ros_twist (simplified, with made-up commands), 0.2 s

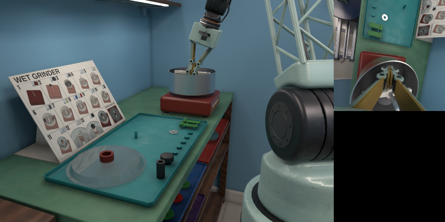R 467 -631 179, 33 0 -94, 94 3 33, 0. Base. Camera 118 536 408, 35 -88 -31, -93 -37 0

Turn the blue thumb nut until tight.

twist: {linear: {x: -0.040, y: -0.002, z: 0.000}, angular: {x: 0.00, y: 0.00, z: 0.00}}
gripper: {position: 0.000}
cmd_vel: {linear: {x: 0.000, y: 0.000}, angular: {z: 0.00}}
